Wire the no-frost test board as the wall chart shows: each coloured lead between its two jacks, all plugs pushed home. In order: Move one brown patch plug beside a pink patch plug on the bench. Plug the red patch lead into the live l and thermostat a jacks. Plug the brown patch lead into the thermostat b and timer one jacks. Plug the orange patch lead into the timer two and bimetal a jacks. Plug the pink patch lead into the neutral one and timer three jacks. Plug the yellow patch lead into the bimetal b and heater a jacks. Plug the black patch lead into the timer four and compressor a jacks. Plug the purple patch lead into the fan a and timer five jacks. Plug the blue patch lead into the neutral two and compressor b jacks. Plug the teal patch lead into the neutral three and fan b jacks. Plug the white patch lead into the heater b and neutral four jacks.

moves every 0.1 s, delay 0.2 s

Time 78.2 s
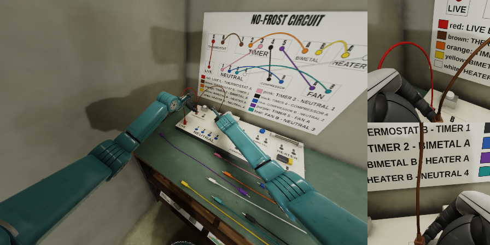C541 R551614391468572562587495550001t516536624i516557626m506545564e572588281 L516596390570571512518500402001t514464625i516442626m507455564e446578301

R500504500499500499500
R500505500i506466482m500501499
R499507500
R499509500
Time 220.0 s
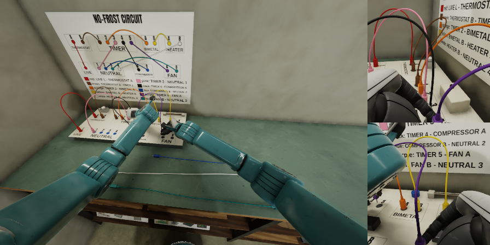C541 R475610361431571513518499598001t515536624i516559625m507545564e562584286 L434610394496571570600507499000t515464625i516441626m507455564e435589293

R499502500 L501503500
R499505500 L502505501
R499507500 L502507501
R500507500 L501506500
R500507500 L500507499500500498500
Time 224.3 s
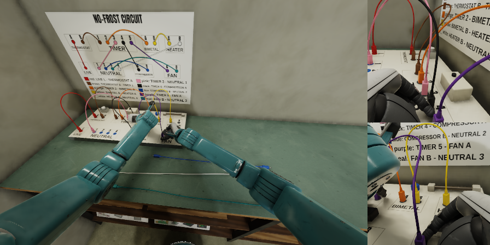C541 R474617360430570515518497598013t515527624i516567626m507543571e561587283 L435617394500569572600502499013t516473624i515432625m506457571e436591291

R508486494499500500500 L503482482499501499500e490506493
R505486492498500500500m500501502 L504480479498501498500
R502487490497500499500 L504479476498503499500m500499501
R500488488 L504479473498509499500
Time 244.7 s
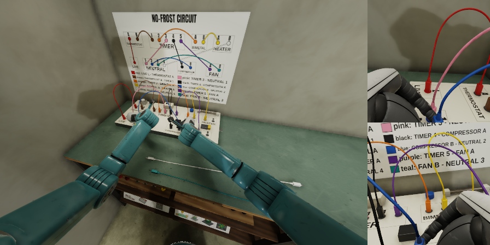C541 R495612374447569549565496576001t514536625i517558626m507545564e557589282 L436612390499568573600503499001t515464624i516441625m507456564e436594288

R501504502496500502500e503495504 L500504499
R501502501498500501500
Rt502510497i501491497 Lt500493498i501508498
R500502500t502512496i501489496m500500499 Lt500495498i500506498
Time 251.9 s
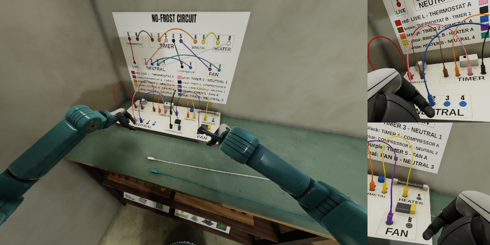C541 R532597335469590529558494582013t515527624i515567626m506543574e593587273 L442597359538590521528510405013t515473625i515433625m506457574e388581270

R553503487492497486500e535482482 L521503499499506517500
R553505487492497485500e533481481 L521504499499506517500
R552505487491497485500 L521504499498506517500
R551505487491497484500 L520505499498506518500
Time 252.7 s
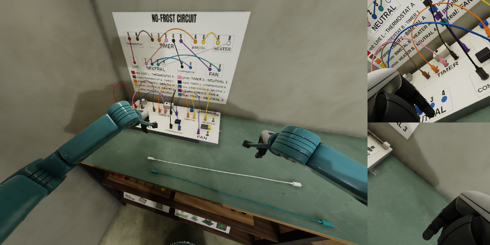C541 R577600323508600505546491588013t515527624i515567626m506543574e620572257 L457601358494599515505515401013t515473625i515433625m506457574e404581287

R542509489491497483500 L518509499499507519500
R538510490491496483500 L517510499498507519500e522494514
R536510491491496484500 L516511499498507519500
R532511492491496484500 L514511499499507519500
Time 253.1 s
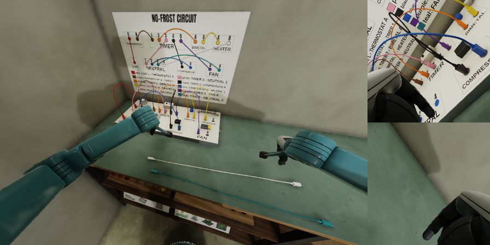C541 R597604318531595494540493592013t515527624i515567626m506543574e627566249 L464604357469594515491513401013t515473625i515433625m506457574e413580293

R527512493491496483500 L512512499499506519500
R522513494491496483500 L511513499499506519500
R520514495491496483500e498502503 L510513499499507518500
R515511496493497487500 L508510499499506514500
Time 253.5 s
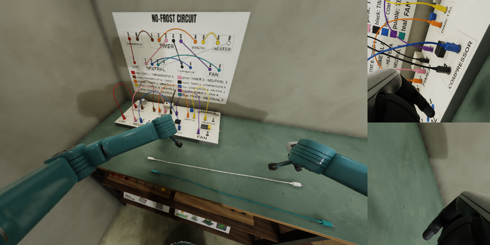C541 R611608314553583485533497594013t515527624i515567626m506543574e629564246 L469608357446583517479506402013t515473625i515433625m506457574e423579298

L504505499499503507500
R501501500
L499500500500500500500
hold
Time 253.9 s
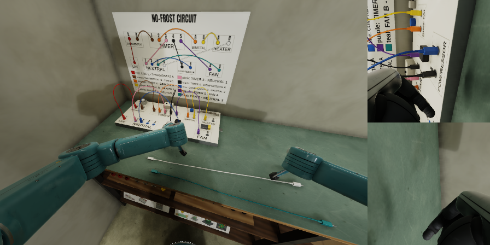C541 R618611312567571480529500596013t515527624i515567626m506543574e628565246 L472612357433571520471500404013t515473625i515433625m506457574e429578299

hold
B492499500
B478498500
B462497500
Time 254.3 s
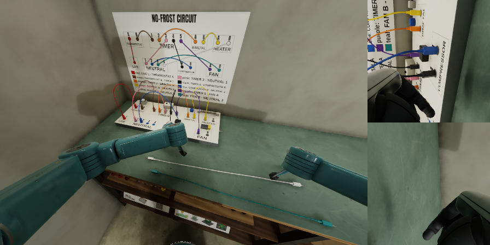C541 R618612312568571480528500596013t515527624i515567626m506543574e628565246 L472612357432571520471500404013t515473625i515433625m506457574e428578299

B451496501
B444495501
B443495501
B448496500
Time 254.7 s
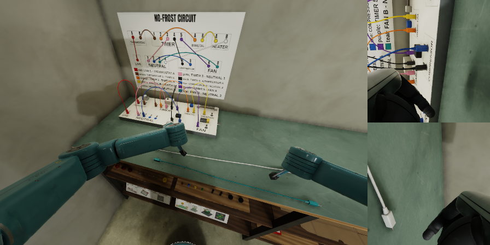C541 R618611312567571480529500596013t515527624i515567626m506543574e628565249 L472612357432571520471500404013t515473625i515433625m506457574e429578303

B456497500
B469498501
B484499501
hold
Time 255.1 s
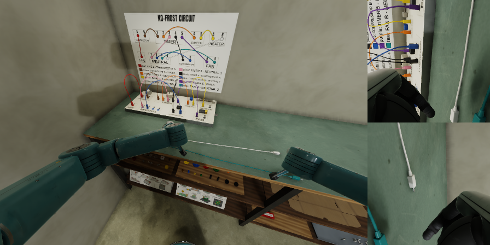C541 R618611312567571480528500596013t515527624i515567626m506543574e628565249 L472611357432571521471500404013t515473625i515433625m506457574e429578302

hold
hold
R500499499
hold
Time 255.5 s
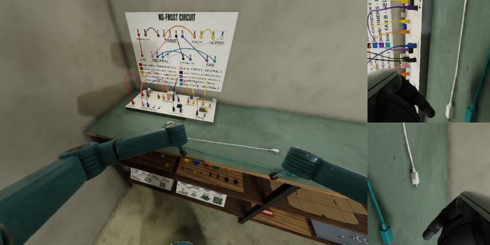C541 R618612312567571480528500596013t515527624i515567626m506543574e628565246 L471612357432571520471500404013t515473625i515433625m506457574e428578299

hold
R500502501i500498500 L500502500t500498500
R499513501t500502500i501496499 L500512500500499500500t500497499i500502499
R498524502t500506499i501492498m500500498 L499524501500498500500t500493499i501506499m500500498
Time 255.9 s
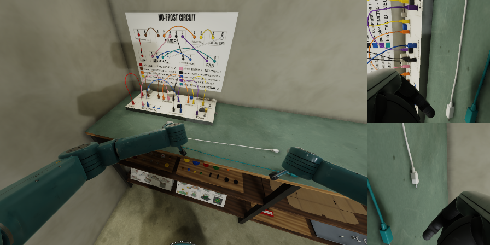C541 R618611312567571480528500596013t515527624i515567626m506543574e628565246 L472612357432571520471500404013t515473625i515433625m506457574e428578299

R498529502t500501500i500498500m500501500 L499528502500498500500t500499500i500501500m500499500
R498526502t500504499i500495499m500500499 L500526501t500495499i500504499m500500499
R499521501t500499501i500502501m500500501 L500521500t499502501i499499501m500500501
R500517501i500502500m500500501 L500517500t500498500i500502500
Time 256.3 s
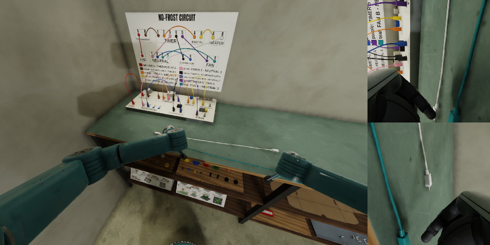C541 R617621313567571480529500596008t515530624i516563625m506544573e626568247 L471621357432571519473500404008t515469624i516436625m506456573e430581298

R500510500 L500509500t501494499i501506499m500500498
Rt500499500 L500504500t500502500i500499500m500500501
R500501499500500500500 Lm500500501
R500501500t501503500i500499501 Lt500500501i499499501
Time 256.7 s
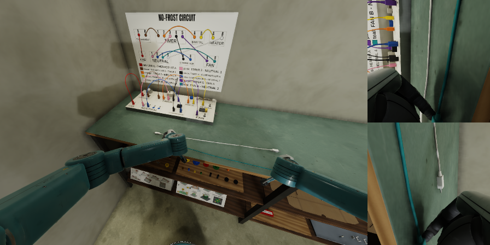C541 R617626313568571480529500596009t515530625i516563625m506544574e625572247 L471626357432571519473500404003t515466624i516440624m506456573e431584296

Rt501505500i500497501 Lt500497501i500502501
Lt500495500
Rt500505500i500494500 Lt501494500i501505500
Rt500505500i501493500 Lt501494500i501506500
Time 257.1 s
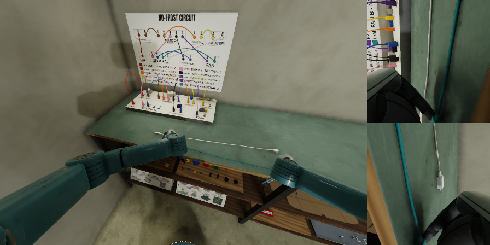C541 R617626314568571480529500596006t515533625i515563626m506544574e625572247 L471626357432571519473500404004t514467625i515438626m506457574e431584296

Rt500505500i501492499 Lt501497500i501507500
Rt500501500 Lt501496498i501506498
R501502499t501506498i502491497m500500499 L499502500499499500500t501491496i502510496m500500497
Rt501511496i502486495m500500497 Lt502485494i503515493
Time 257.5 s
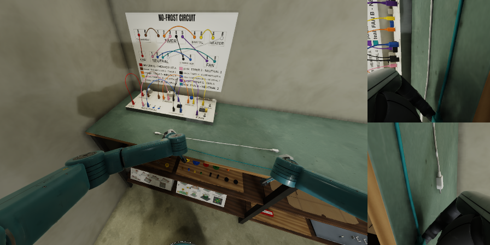C541 R617626314568571480529499596001t515536625i515560627m506544574e625572248 L471626357432571519473500404001t515464625i515440627m506456574e431584296

Rt502516494i503483493 Lm500500497
Ri503483494m500500497 Lm500500497
Rm500500497 Lm500500497
Rm500500497 Lm500500497
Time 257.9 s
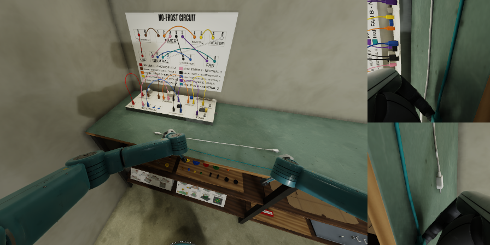C541 R617626314568571480529499596000t515537624i516559626m506544572e625572247 L471626358432571518474500403000t515462624i516441625m506456571e431584296

Ri503482494m500500497 Li502515495m500500497
hold
Rm500500497 Lm500500497
R498495500500500504500 L498494500498500496500
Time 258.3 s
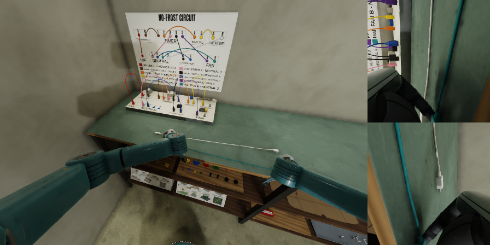C541 R617626314568571480529499596000t515537624i516559626m506544568e625572247 L471626357432571518474500403000t515462624i516441625m506456568e431584296

R493482501503501512500 L494481501496500488500m500500497
R486470504505501517500t501512496i502485495m500500497 L488471502496499483500t501489496i502513495m500500497e471489501
R480468505506502519500t501508498i502490497 L484469503495498481500t501490497i502512496m500499498
R474472507506503519500i502491497m500501498 L480471505495497481500t501488496i502513495m500499498
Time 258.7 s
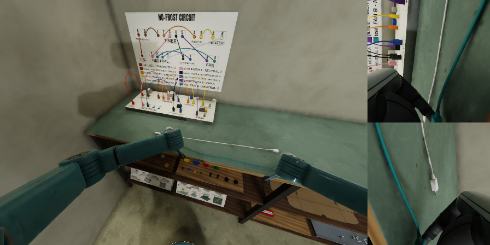C541 R615622314560578482529500596000t515537624i516558626m506544566e626570246 L470622357440578516474500403000t515462624i516441626m507456565e427583296

R469474509506503519500t501508498 L476473507495496481500t501486495i502514495m500499499
R464477510506504518500i501492497e497498512 L472477507496496481500
R462480510506504517500 L470480507496495482500
R460483510506505516500m500500501 L469483506497495483500t501488496i502512496
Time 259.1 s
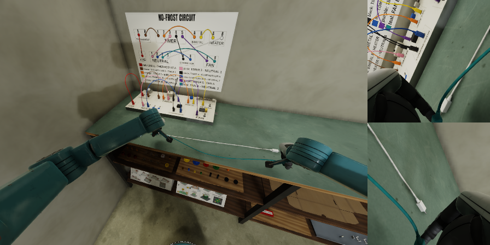C541 R602611317536592488533500595001t515536625i516558626m506545564e628565246 L462610359463593508478500402000t515463624i516441625m507455563e414579295

R459485510506505516500 L470485506497495484500t501489497i502511497
R458487511506505515500 L470488506497494484500t501494498i501507498
R458489511506506514500 L470490506498494485500m500500501
R457490511507506514500 L471490506499494485500
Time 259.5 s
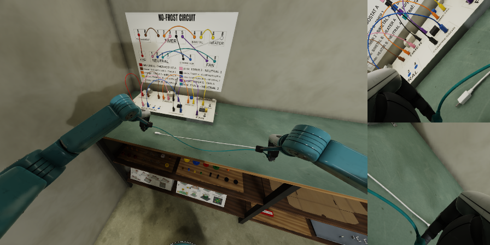C541 R585604322513599494539500592001t515536625i516558626m506545564e624568253 L451604362486599502485500401000t515463624i516441626m507455562e402576290

R457491511507506513500 L472491505499493485500i501507498e480493486
R457493511507507513500 L474493505499493485500
R457494511507507513500e475514521 L475494505499492485500
R457495511508508513500t501510497i501490497e474514519 L476495504500492485500
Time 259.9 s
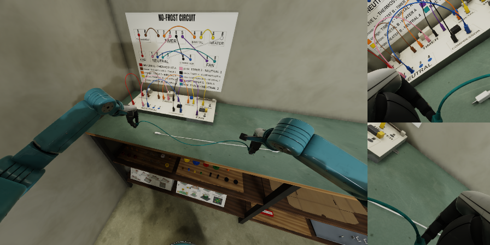C541 R566600327494600504547500588001t515536625i516558626m506545564e616574262 L440600364508600500495500400001t515464624i516441626m507455563e394574284

R456495511509508513500t501508498i501492498m500500499e471515517 L477495503501491485500
R456496510509509513500t501509497i501491497e469516515 L479496502501491485500
R457498510509510513500t502510497i502489497 L482497501501490484500
R458498510511511513500t502512496i502487496 L485498501502489484500
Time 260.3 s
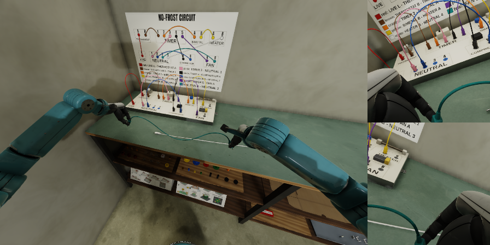C541 R550598331478596515556500583001t515536625i516558626m506545564e605580270 L432598365527596501505500400001t515464624i516441626m507455563e388573278

R460499509512511512500t502513495i502486495m500500499 L488499500503488484500
R463499507512511512500t502515495i503485495 L492500498504488484500
R466500507511511511500t502510497i502489497 L497500497504488484500
R471501506512512511500t501509497i501491497e472512501 L502501496505488485500
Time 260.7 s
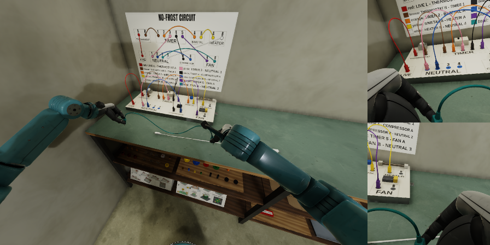C541 R530596336464586535569499572000t515536624i516558626m506545563e591587274 L426596366549586511522500403001t515464624i516441626m507455563e384574271

R474502505512513510500t501508498i500492497e475510499 L505501495505487485500
R481502503510510508500m500500501e480508498 L506501495504490488500
hold
L501501499501499499500
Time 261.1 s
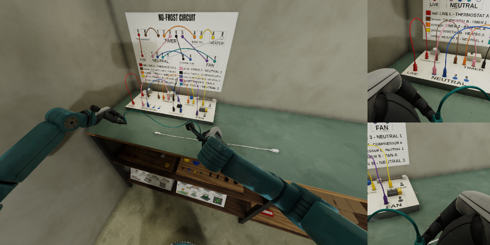C541 R518596340460573555581500559001t515536624i516558626m506545563e579593275 L427596365563573527539500408001t515464624i516441626m507455563e382579263

hold
R500500500
L500500500
hold
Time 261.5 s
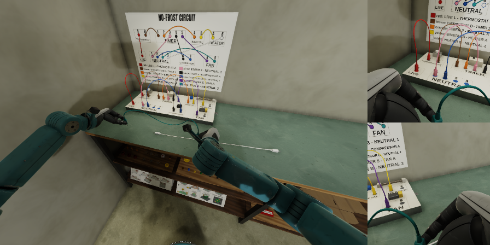C541 R517596340459571558582500557001t515536625i516558626m506545564e577594274 L427596364565570529541500409001t515464624i516441626m507455563e382581261

R500500501
R499500501 L500501501
hold
hold
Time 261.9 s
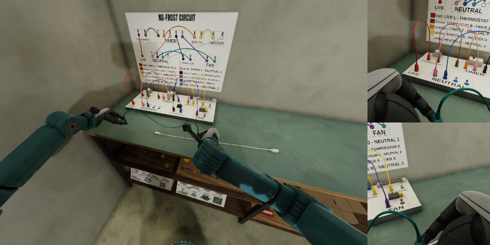C541 R517596340459571558582500557001t515536625i516558626m506545564e576594274 L427596364564571529541500409001t515464624i516441626m507455563e383581261

hold
hold
B505499500
B517497500
B532495499
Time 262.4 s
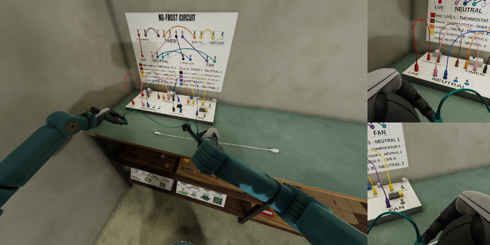C541 R516596340459571558582500557001t515536625i516558626m506545564e576594274 L427596365565571529541500409001t515464624i516441626m507455563e383581261

B544493499
B553491499
B556490500
B553491499
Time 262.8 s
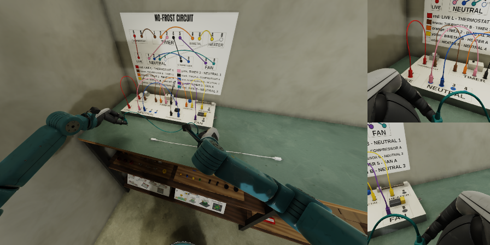C541 R516596340460571558582500557001t515536625i516558626m506545564e575594272 L427596365564571529541500409001t515464624i516441626m507455563e382581258

B546492499
B534494499
B519497500
hold
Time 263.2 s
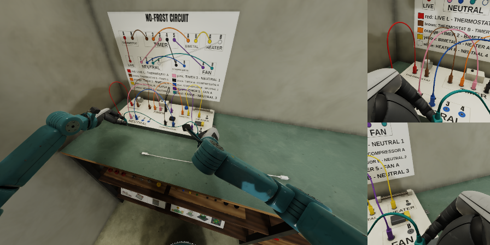C541 R516596340459571558582500557001t515536625i516558626m506545564e576594272 L427597364564571529541500409001t515464624i516441626m507455563e382581259

hold
hold
hold
hold
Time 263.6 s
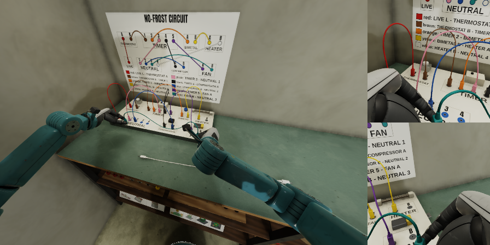C541 R516596340459571558582500557001t515536625i516558626m506545564e576594275 L427596365565571529541500409001t515464624i516441626m507455563e383581262

hold
hold
R502500505501501500500 L502500504501492500500
R504500511 L504501508501484500500
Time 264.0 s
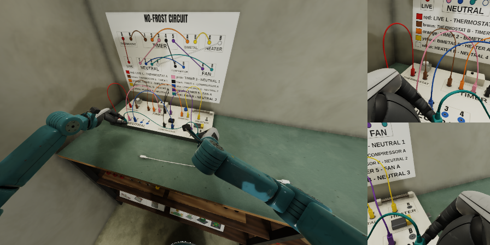C541 R516596340459571558582500557001t515536625i516558626m506545564e576594274 L427596365564571529541500409001t515464624i516441626m507455563e383581261

R505500513502502501500 L506501510502480499500t502492498m500501501
R504501513502502501500 L506500511502480499500
R504503512 L506503510501480500500t502491498i501509497
R503504512501501500500 L506505510501480500500t502490497i502511496m500499499
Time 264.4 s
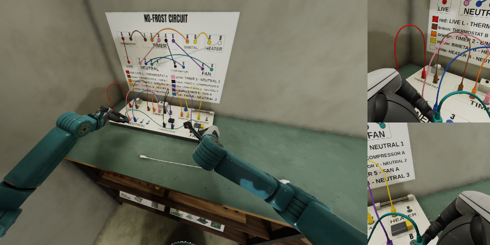C541 R518596344460569560583500556001t515536625i516558626m506545564e576593275 L429597368557569544560501420000t515463624i516441626m507455564e388587263

R504507512501502500500 L506507510501479500500t502488497i502512496
R503508512 L506508510500479500500t502487495i502513495
R503508511500501500500 L506508510500480500500t502485495i503514495
R503508511500501500500e500498503 L506509510500480501500
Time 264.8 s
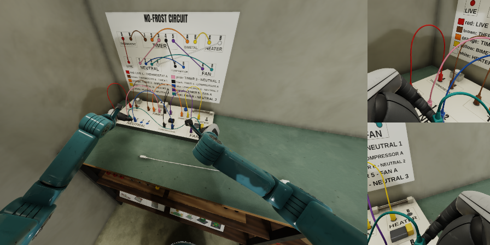C541 R519598350462569562584499554001t515536625i516558626m506545564e576593275 L430599373542569559580502441000t515463625i516441625m507455563e400595268

R503508511500502500500e500497503 L506509511500480501500t501488496i502512496
R503508511 L506508511500480500500t501487496i501514495
R503508511500502500500 L506508511500480500500t502488496i501513495
R503509512 L507509511500480500500t501490497i501511496e532496520
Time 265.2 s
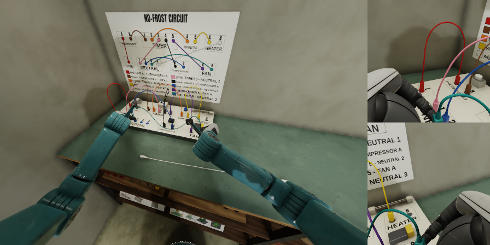C541 R521602354463569563585499552001t515536625i516558626m506545564e576593276 L432602378524569568594502466000t515463624i517441626m507455563e414599274

R503510514 L507510514500481500500t502488496i502512496e530492521
R504512516500501500500 L508512516500484501500t502489496i502511496e529489521
R505514518 L508514518500490501500t501494498i501507498e520487520
R505514519 L506513518500495500500e509486517
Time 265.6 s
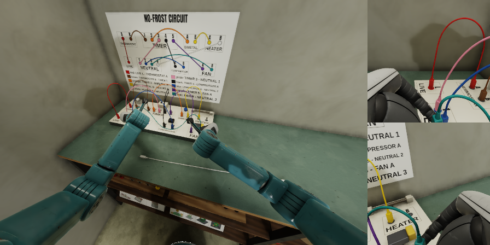C541 R522606360464569563586499551001t515536625i516558626m506545564e575592276 L434606383504569572600501493000t515463624i516441625m507455563e428598282

R503509512t501509497 L503509512t501493498m500501501e503491511
R501503505t501511497i502490497 L501503505t501491497i501509497
Rt501509497i502491497 Lt501492498i501508498m499500500
Lt501493498i501507498
